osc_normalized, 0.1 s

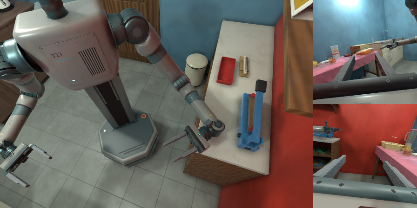R 323 -403 78, 74 67 -7, 67 -74 0, 128. L 504 217 160, 10 -99 12, -99 -11 -2, 67. Base. Camera 667 126 841, -52 15 -84, 37 93 -6

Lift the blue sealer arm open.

[0.000, 0.002, -0.001, 0.000, 0.000, 0.000, -1.00, -0.023, 0.107, 0.089, -0.162, 0.108, -0.006, 0.33, 0.000, 0.000, 0.000]
